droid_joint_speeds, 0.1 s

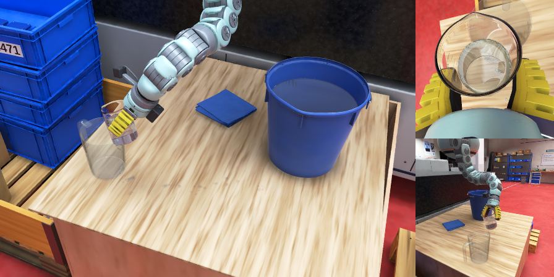R joints -38 0 -10 24 -52 -28 81, 527 119 770, 47 -31 -83, -67 -73 -10, 60. Torso joints 658. Camera 668 974 1444, -30 -70 -65, -93 38 2

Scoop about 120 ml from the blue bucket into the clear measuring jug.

[0.53, -0.02, -0.07, 0.09, 0.62, -0.02, -0.46, 0.42, 0.000]
